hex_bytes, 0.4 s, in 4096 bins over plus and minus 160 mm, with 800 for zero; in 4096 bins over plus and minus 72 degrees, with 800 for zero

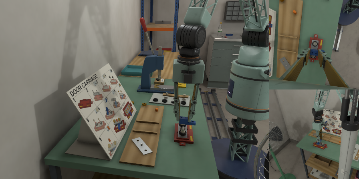R 212 442 826, 0 100 1, 98 0 -19, 35. Base. Camera 1338, 0 36 93, 100 1 0

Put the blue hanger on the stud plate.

7FD8048A1800800800DB7800800800
